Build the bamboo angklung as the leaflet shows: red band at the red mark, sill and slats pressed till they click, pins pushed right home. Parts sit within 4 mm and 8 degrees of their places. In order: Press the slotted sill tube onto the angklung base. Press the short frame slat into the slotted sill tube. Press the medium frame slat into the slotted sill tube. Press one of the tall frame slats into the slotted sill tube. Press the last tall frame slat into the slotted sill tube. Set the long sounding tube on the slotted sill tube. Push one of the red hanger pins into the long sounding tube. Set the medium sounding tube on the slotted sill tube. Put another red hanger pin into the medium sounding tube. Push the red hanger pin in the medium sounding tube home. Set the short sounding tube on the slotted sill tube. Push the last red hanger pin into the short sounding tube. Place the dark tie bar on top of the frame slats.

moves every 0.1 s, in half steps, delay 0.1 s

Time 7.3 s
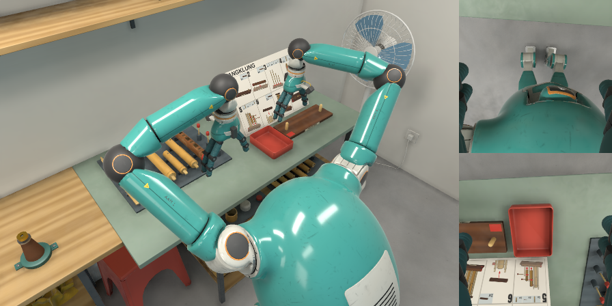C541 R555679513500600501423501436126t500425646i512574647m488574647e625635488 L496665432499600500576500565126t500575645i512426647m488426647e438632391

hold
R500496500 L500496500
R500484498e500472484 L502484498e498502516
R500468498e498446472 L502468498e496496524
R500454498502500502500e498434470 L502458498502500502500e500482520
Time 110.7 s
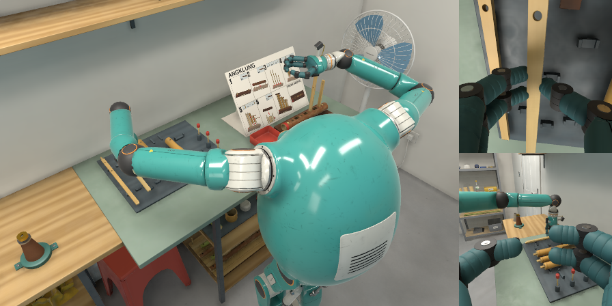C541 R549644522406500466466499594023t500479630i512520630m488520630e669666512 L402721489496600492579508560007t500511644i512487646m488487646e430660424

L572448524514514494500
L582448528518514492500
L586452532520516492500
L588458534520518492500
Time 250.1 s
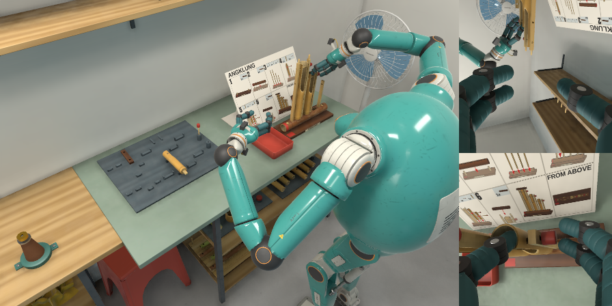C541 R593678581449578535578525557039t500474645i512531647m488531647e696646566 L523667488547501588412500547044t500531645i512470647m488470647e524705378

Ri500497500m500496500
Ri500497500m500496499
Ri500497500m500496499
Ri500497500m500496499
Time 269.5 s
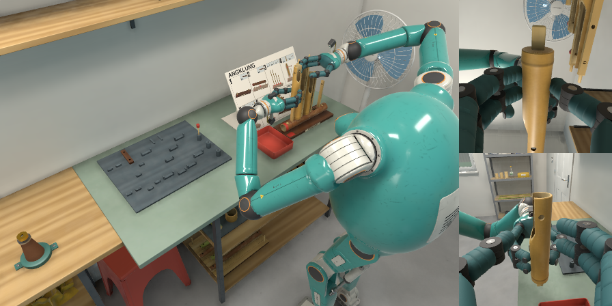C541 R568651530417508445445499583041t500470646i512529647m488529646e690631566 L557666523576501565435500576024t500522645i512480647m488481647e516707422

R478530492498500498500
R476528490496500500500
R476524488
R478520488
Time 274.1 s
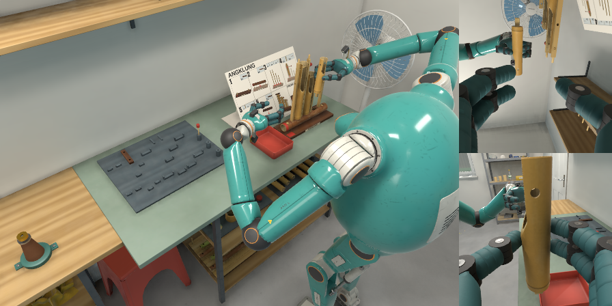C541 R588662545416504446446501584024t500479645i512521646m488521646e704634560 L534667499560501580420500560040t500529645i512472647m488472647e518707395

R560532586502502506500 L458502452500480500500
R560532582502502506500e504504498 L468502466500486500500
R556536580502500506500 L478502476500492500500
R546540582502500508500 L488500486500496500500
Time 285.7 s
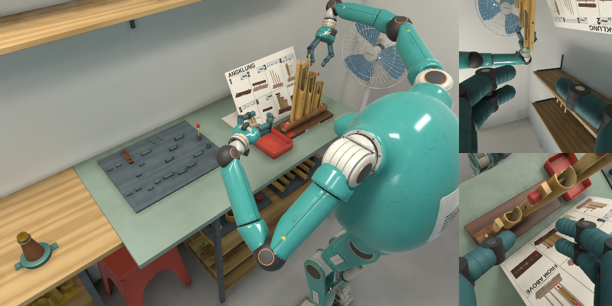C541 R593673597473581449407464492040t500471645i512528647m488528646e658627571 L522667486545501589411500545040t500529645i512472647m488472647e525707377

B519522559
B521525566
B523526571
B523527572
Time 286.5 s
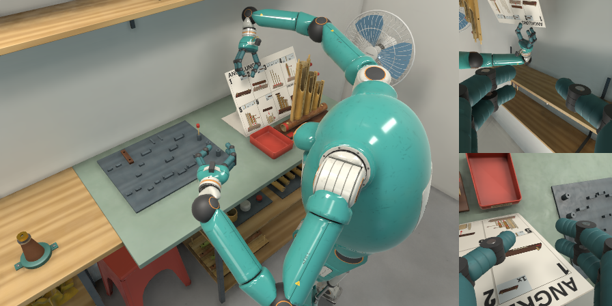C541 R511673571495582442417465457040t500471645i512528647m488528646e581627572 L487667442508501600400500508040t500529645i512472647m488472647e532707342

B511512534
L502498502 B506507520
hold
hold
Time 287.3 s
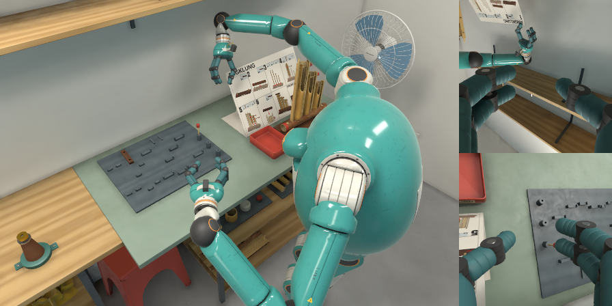C541 R492673559501582442422464449040t500471645i512528647m488528646e561627567 L482667427497501600400500497040t500529645i512472647m488472647e536707333

hold
hold
R494500496504496502500t500505500i500495500m500495500
R486500490510492504500
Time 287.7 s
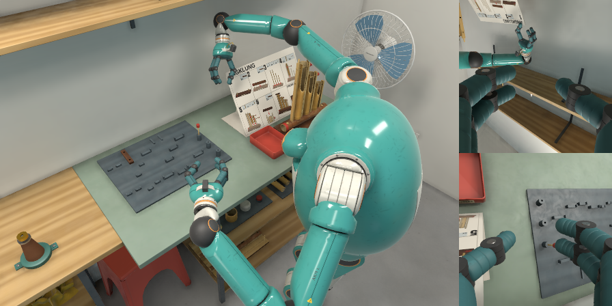C541 R491673558501582443423464448039t500472645i512527647m488527646e560627566 L481667427497501600400500497040t500529645i512472647m488472647e536707333

R480502484516488504500i500495500
R476504482520486506500t500505500i500495500m500495500
R470510478522482508500t500501500i500499500m500499500
R464514474526478508500t500505499i500496499m500497499
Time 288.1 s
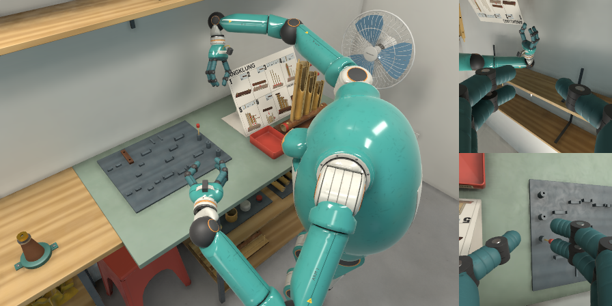C541 R486675555503589455431469435027t500477645i512522647m488522646e556625563 L481667427497501600400500497040t500529645i512472647m488472647e536707333

R460524472528478508500t500502500i500497500m500497500
R458532472526478510500t500505499i500496499m500496499
R456544474526476510500t500510497i500492498m500492498
R454556474526476510500t500502500i500498500m500499500
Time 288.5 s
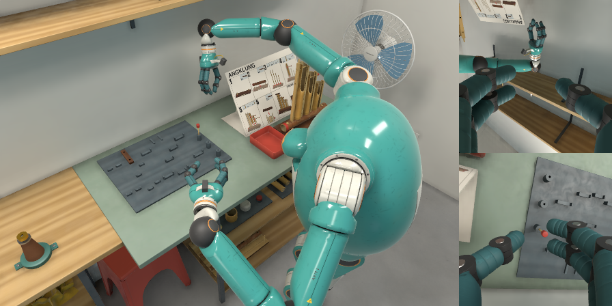C541 R478680550503596472444479420021t500481645i512519646m488519646e551624558 L481667427497501600400500497040t500529645i512472647m488472647e536707333

R454570478524478508500t500497501i500501501m500501501
R456580484520480508500
R462574490516484508500
R472562494512488506500
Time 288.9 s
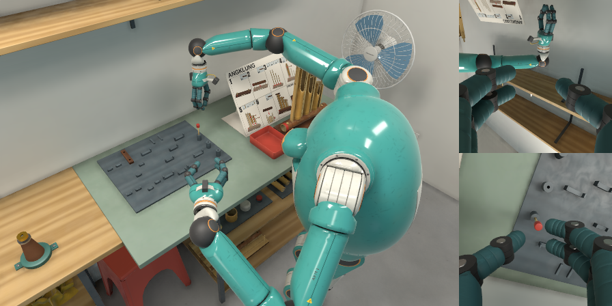C541 R468696546500599489459490409020t500480645i512518646m488518646e543629552 L481667427497501600400500497040t500529645i512472647m488472647e536707333

R480550498508492504500i500501500
R486536498506494504500
R494520500
hold
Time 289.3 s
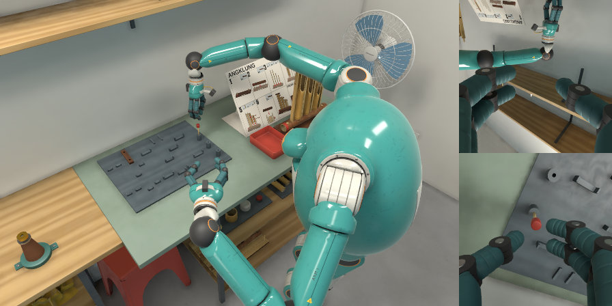C541 R464706546498600495465495406022t500480645i512519647m488518646e539634549 L481667427497501600400500497040t500529645i512472647m488472647e536707333

R500500500500500500500
hold
R500500500
R498510502
R498522504500500498500
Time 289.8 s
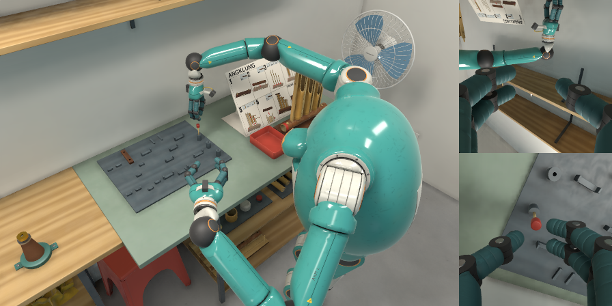C541 R464706546498600495465495406022t500480645i512519647m488518646e538635549 L481667427497501600400500497040t500529645i512472647m488472647e536707333

R496528504
R496528504502500498500
R498528502
R500528500
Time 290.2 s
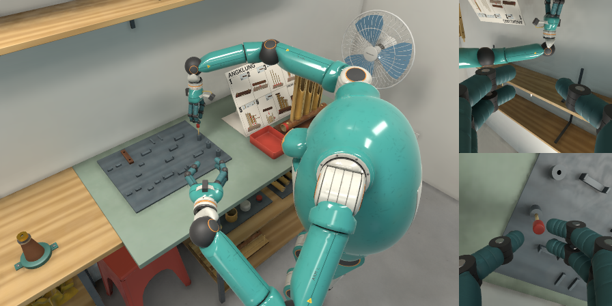C541 R463711547499600496465496406022t500480645i512519647m488518646e537638547 L481667427497501600400500497040t500529645i512472647m488472647e536707333

R500526498
R498524498
R498514500
hold
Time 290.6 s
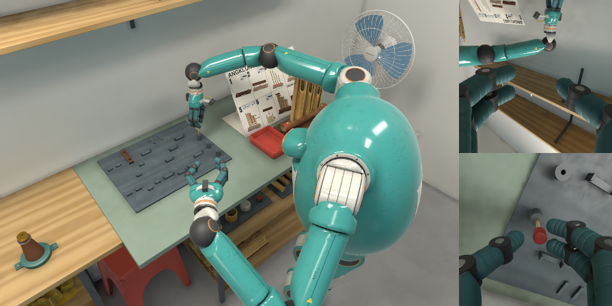C541 R463717546500600496465496406022t500480645i512519647m488518646e536641546 L481667427497501600400500497040t500529645i512472647m488472647e536707333

hold
hold
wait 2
R502500502
hold
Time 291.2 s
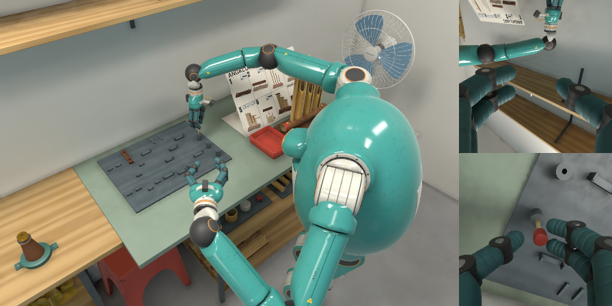C541 R463718547500600496465496406022t500480645i512519647m488518646e536642547 L481667427497501600400500497040t500529645i512472647m488472647e536707333

hold
hold
Rt500504500i500495500m500495500
hold
Rt500504500i500495500
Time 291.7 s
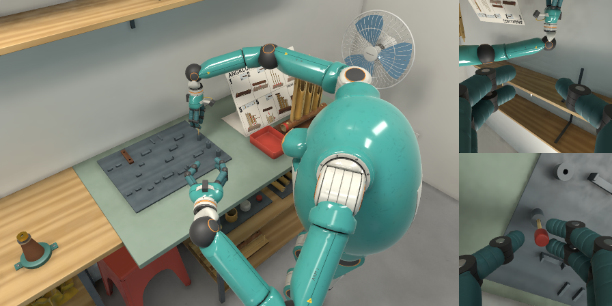C541 R463718547500600496465496406019t500481645i512517647m488517647e536642547 L481667427497501600400500497040t500529645i512472647m488472647e536707333

Rt500504500i500495500m500495500
Rt500504500i500495500m500495500
Rt500504500i500495500m500495500
Rt500504500i500495500m500499500
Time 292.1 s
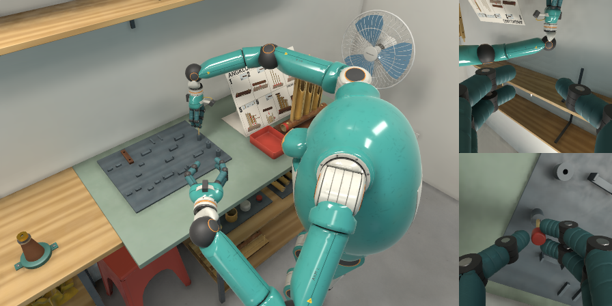C541 R463718547499600496465496406008t500486645i512512647m488512647e536642547 L481667427497501600400500497040t500529645i512472647m488472647e536707333

Rt500504500i500497500m500501500
Rt500501499i500498499m500497499
Rt500503498i500497498m500495498
Rt500502498
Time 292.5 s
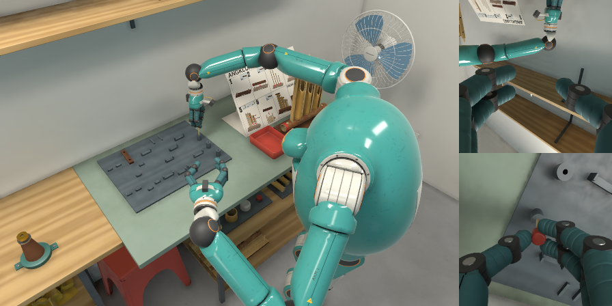C541 R463718547499600496465496406006t500488645i512510647m488511647e536642547 L481667427497501600400500497040t500529645i512472647m488472647e536707333

Rt500502499m500496499
R500500500i500498499m500497499
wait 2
R500488500
R500476500t500503499
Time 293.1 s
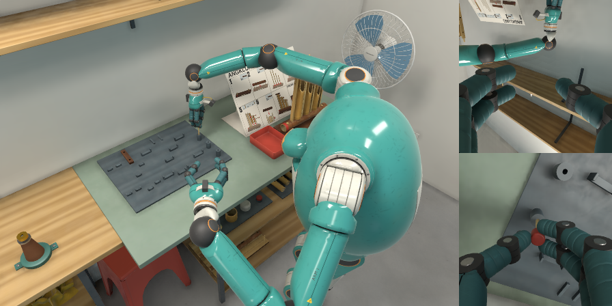C541 R463718547499600496465496406005t500488645i512510646m488510647e536642547 L481667427497501600400500497040t500529645i512472647m488472647e536707333

R500468500
R500470500
R502468500m500497499
R506468500498500500500
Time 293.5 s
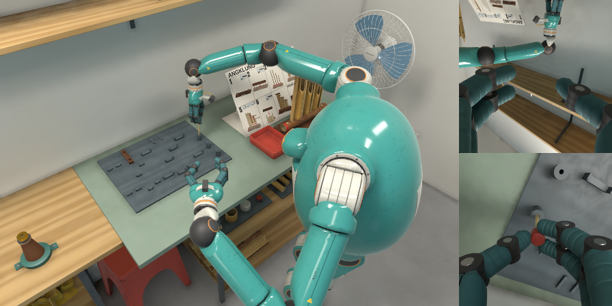C541 R463712547499600496465496406005t500488645i512510646m488510647e537639547 L481667427497501600400500497040t500529645i512472647m488472647e536707333

R516464500496504498500
R526460500492508498500
R538448504488514498500
R546436508484518496500
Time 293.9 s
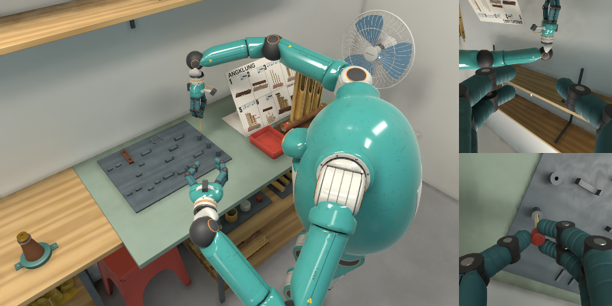C541 R467703547500600492461492408005t500488645i512510646m488510647e543632553 L481667427497501600400500497040t500529645i512472647m488472647e536707333

R548430510478522494500t500504499i500497499m500496499
R548434512476524492500
R546440516474524492500
R544448518474524492500
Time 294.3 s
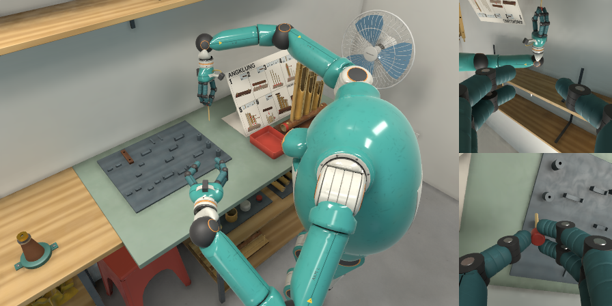C541 R478688549501597476445480419005t500488645i512509646m488510647e553626561 L481667427497501600400500497040t500529645i512472647m488472647e536707333

R540460520474524490500
R538468518476522490500
R532476516478518492500
R528482512482516494500
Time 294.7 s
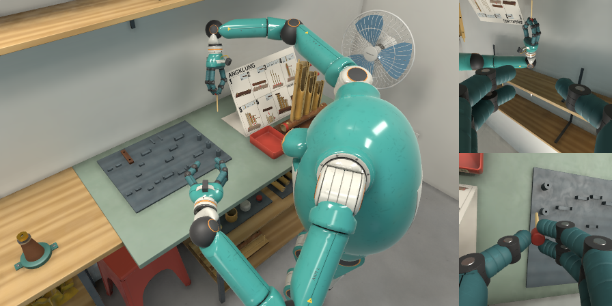C541 R486680552501592460432471433005t500488645i512509646m488510647e559626565 L481667427497501600400500497040t500529645i512472647m488472647e536707333

R520490510486512496500
R516494508490508496500
R508496504e506494502
hold
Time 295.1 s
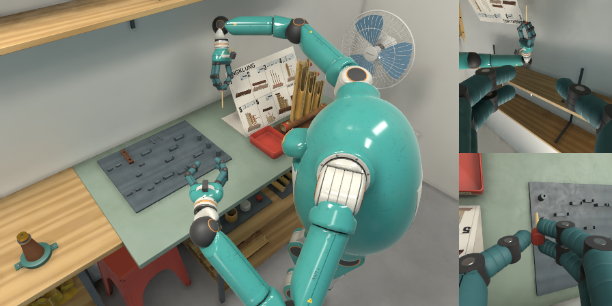C541 R491677554500587450425467443005t500488645i512509646m488510647e563626568 L481667427497501600400500497040t500529645i512472647m488472647e536707333

R500500500500500500500
hold
R500500500 B500499499
B497495490
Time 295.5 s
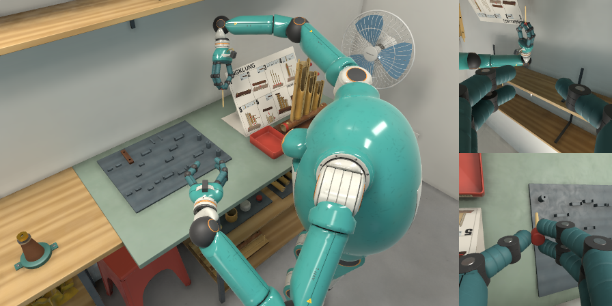C541 R491677554500586449424467444005t500488645i512509646m488510647e564625568 L481667427497501600400500497040t500529645i512472647m488472647e536707333

B493488474
B489480457
B486474446
B484472442
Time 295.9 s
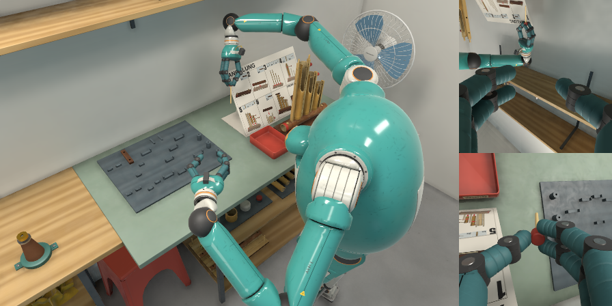C541 R503677564497586450420467449005t500488645i512509646m488510647e577625572 L484667438504500600400500504040t500529645i512472647m488472647e532707341

B485474446
B488479456
B493487472
B498495487
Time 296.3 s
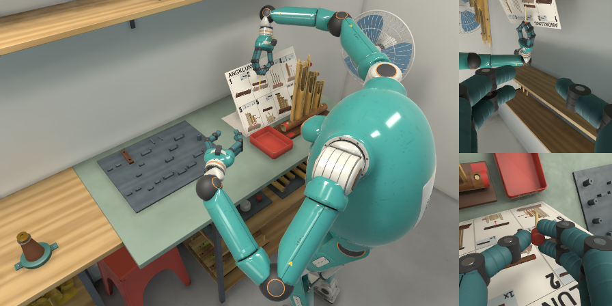C541 R535677585488586451413467463005t500488645i512509646m488510647e609625580 L497667463521501598402500521040t500529645i512472647m488472647e527707359

B500495489
B499488479
B498480464
B496474452
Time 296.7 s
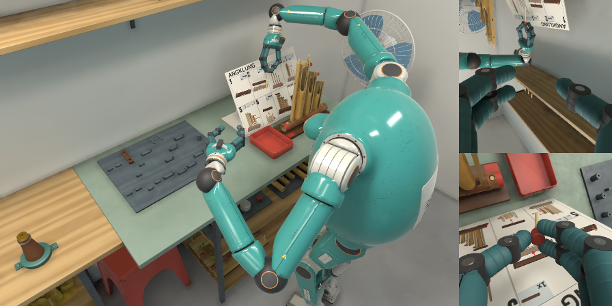C541 R546677591486586452411468468005t500488645i512509646m488510647e623625584 L499668472527500596404500527040t500529645i512472647m488472647e524707370

B496470446
Rt500504498i500498500m500496498 B496470447
B496474453
B497480462
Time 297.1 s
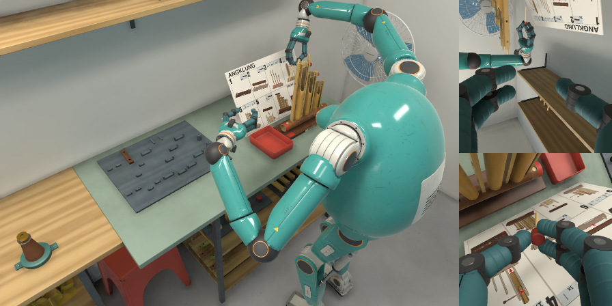C541 R579677608477586455407467483005t500488645i512510647m488510647e653625588 L514667499542501591409500542040t500529645i512472647m488472647e521707392

B499487476
B500495491
hold
hold
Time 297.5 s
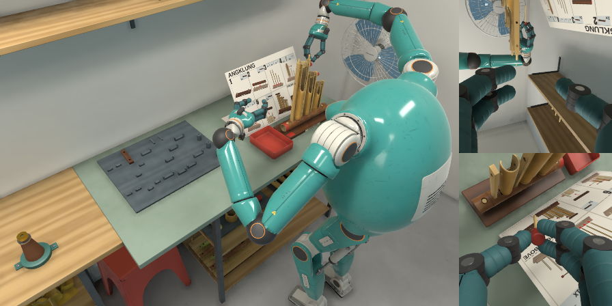C541 R592677613475586456406467489005t500488645i512510647m488510646e661625588 L520667508547501588412500547040t500529645i512472647m488472647e521707398

hold
hold
hold
hold
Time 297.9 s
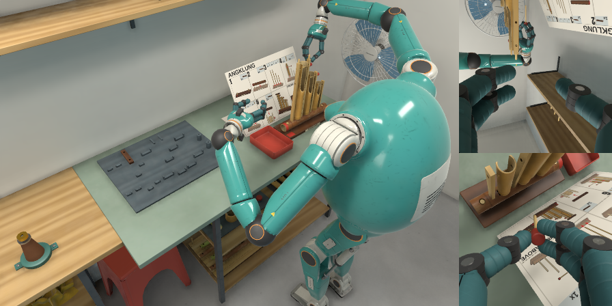C541 R591677612475586456406467489005t500488645i512510647m488510646e661625588 L520667507547501588412500547040t500529645i512472647m488472647e520707398

hold
hold
R502500500
R508498500496504500500
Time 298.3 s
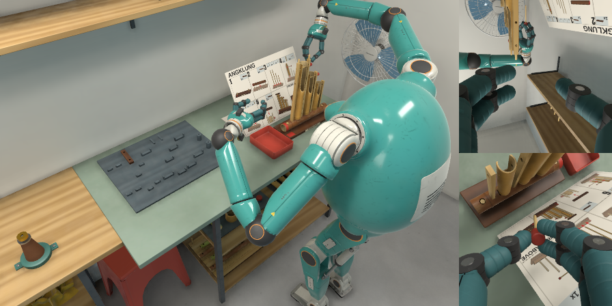C541 R591677612475586456406467489005t500488645i512510647m488510646e661625588 L520667507547501588412500547040t500529645i512472647m488472647e521707398

R516494500490508502500
R524492498486512504500
R530492498482514504500
R536494498476518504500
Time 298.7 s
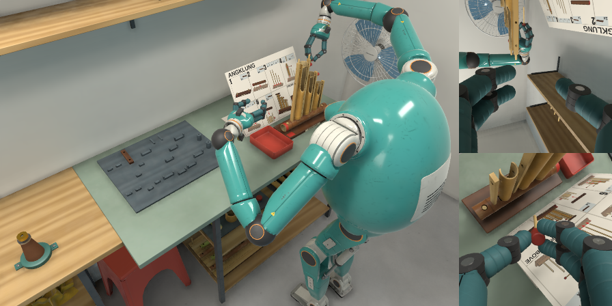C541 R594676612471583452406465496005t500488645i512510647m488510646e664626588 L520667507547501588412500547040t500529645i512472647m488472647e521707398

R538496498474520504500
R540500498472520504500
R540502500472520504500
R538506502472520504500
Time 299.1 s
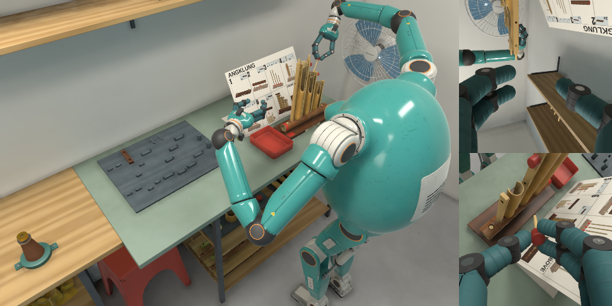C541 R602674611461572443408464516004t500488645i512510647m488510646e672629588 L520667507547501588412500547040t500529645i512472647m488472647e521707398

R534510504472520504500
R528514506470520504500
R524518510472520504500
R520524512472520504500i500497498
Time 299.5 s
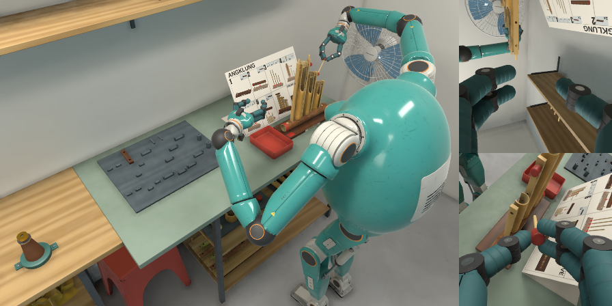C541 R609676612449557436414467538004t500488645i512510647m488510646e679633588 L520667507547501588412500547040t500529645i512472647m488472647e521707398

R516526512470520504500
R512530512470520502500
R512532510472520502500
R514536506472520502500
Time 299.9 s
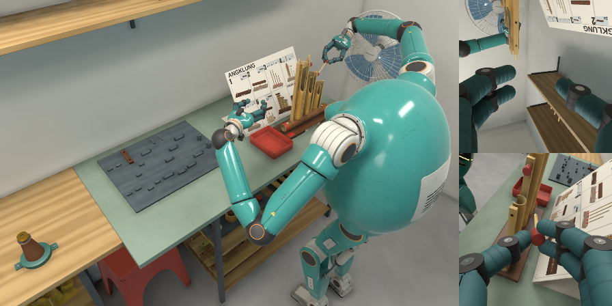C541 R613682615437540434423477560004t500488645i512509646m488510646e681642588 L520667507547501588412500547040t500529645i512472647m488472647e521707398

R518536500472520502500
R526534490472520502500
R534530480474520502500
R540524472478516502500
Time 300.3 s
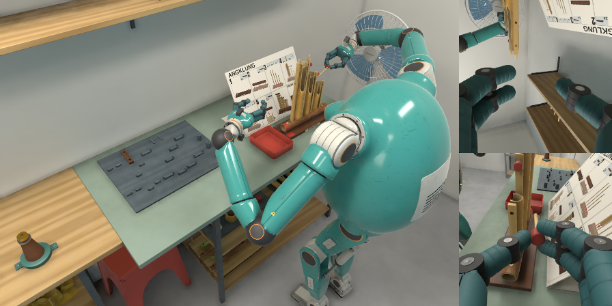C541 R616689614427527437432489573004t500488645i512509646m488510646e686646587 L520667507547501588412500547040t500529645i512472647m488472647e521707398

R542518468482514502500
R534512470486510502500
R526508476492506500500
R514504488496502500500
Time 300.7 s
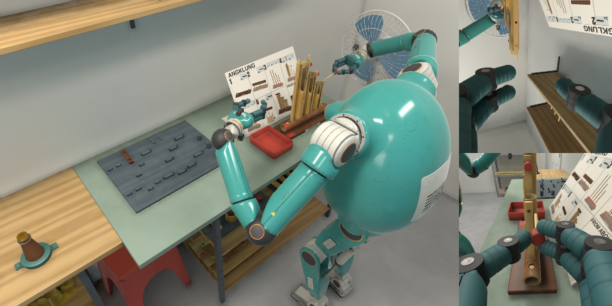C541 R625693608420517442441499581004t500488645i512509646m488510646e697645582 L520667507547501588412500547040t500529645i512472647m488472647e521707398

hold
R500500500500500500500
R500500500
hold
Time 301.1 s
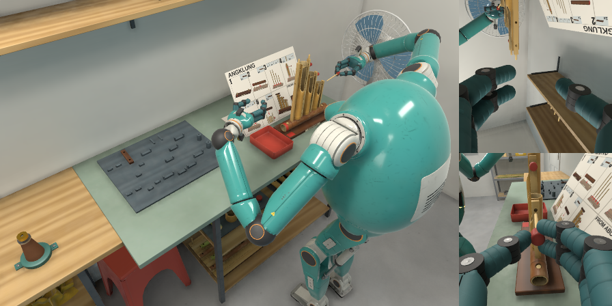C541 R626693606419516443442500582004t500488645i512509646m488510646e699645581 L520667507547501588412500547040t500529645i512472647m488472647e521707398

hold
R494502496
R486502492
R484500490500498498500
R486500492
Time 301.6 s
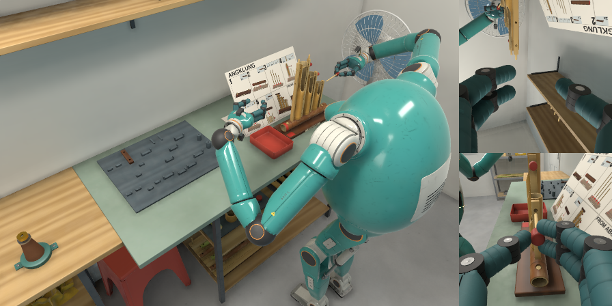C541 R625693605419516443442500582004t500488645i512509646m488510646e699645581 L520667507547501588412500547040t500529645i512472647m488472647e521707398

R492500496
R496500498
hold
hold
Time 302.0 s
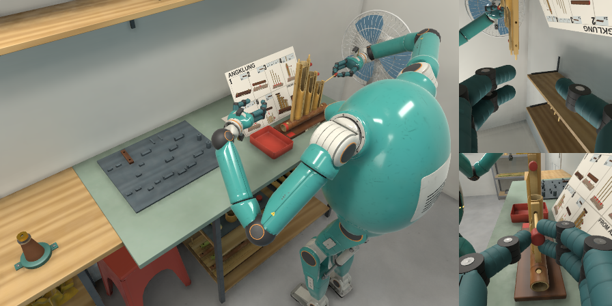C541 R623693604420517442441501581004t500488645i512509646m488510646e698644582 L520667507547501588412500547040t500529645i512472647m488472647e521707398

R498502498
R494504496
R492506494
R492506494
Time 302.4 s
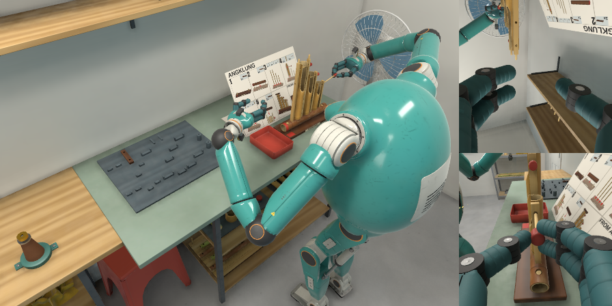C541 R622694604420517442441501581004t500488645i512509646m488510646e698644582 L520667507547501588412500547040t500529645i512472647m488472647e521707398

R492504494
R494502494
R496500496
hold
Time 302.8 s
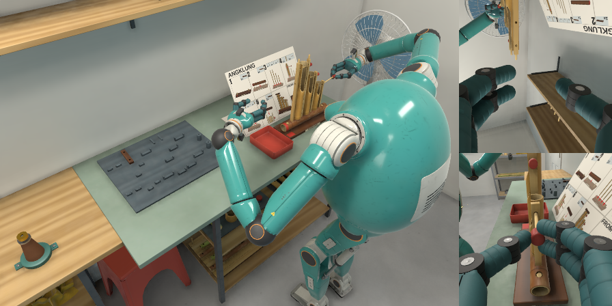C541 R621695602420517442441501581004t500488645i512509646m488510646e698645582 L520667507547501588412500547040t500529645i512472647m488472647e521707398

hold
hold
R492500496500500502500
R486500490
R486502488
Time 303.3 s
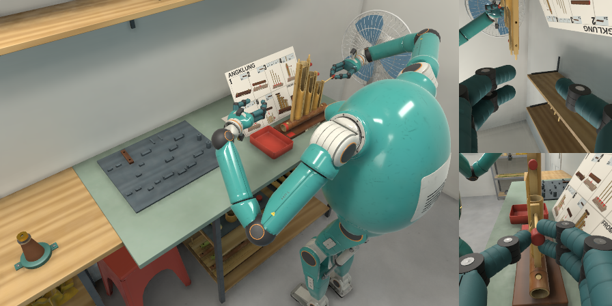C541 R619695602420516442441500581004t500488645i512509646m488510646e698645582 L520667507547501588412500547040t500529645i512472647m488472647e521707398

R488504492498500502500
R490504494
R492504494498500504500
R490504492496500504500
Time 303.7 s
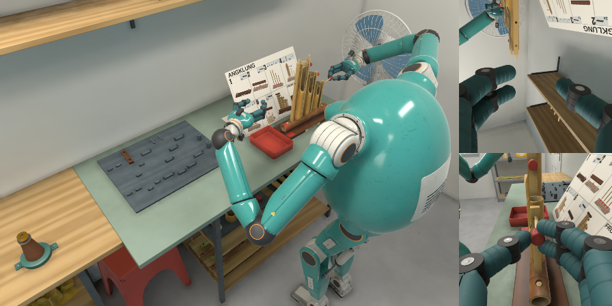C541 R617695600420514442442500581004t500488645i512509646m488510646e698645582 L520667507547501588412500547040t500529645i512472647m488472647e521707398

R488506490496500504500
R486506490496500506500e490504506
R486506488496500506500
R484504488496500504500
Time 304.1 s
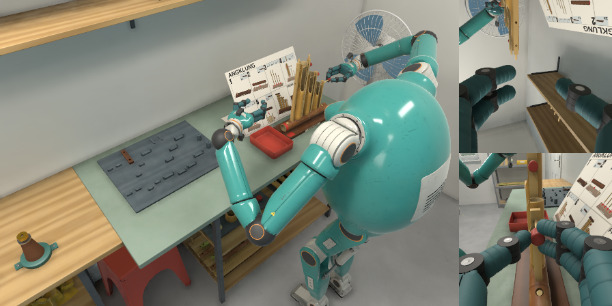C541 R614697598419509442441500581004t500488645i512509646m488510646e696647583 L520667507547501588412500547040t500529645i512472647m488472647e520707398

R486504488498500504500i500498500
R488504490
R490502492498500502500
R492500494
